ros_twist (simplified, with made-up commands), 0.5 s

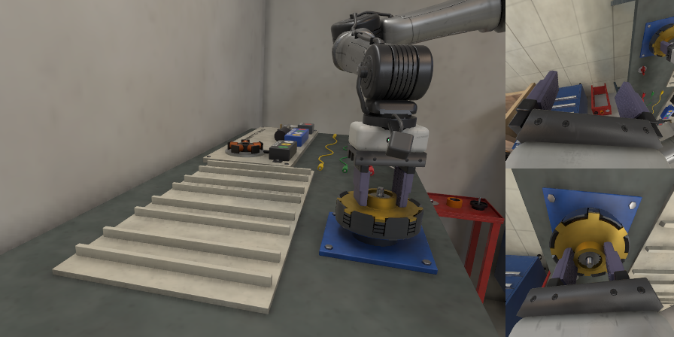R 500 -364 74, 0 0 -100, 61 -79 0, 45. L 446 -50 341, 0 0 -100, 0 -100 0, 94. Base. Camera 1004 -195 249, -75 -61 -27, -64 77 2

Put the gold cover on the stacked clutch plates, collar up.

right_twist: {linear: {x: 0.000, y: 0.000, z: -0.004}, angular: {x: 0.00, y: 0.00, z: 0.00}}
right_gripper: {position: 0.058}
left_twist: {linear: {x: 0.000, y: 0.000, z: 0.000}, angular: {x: 0.00, y: 0.00, z: 0.00}}
left_gripper: {position: 0.094}
cmd_vel: {linear: {x: 0.000, y: 0.000}, angular: {z: 0.000}}
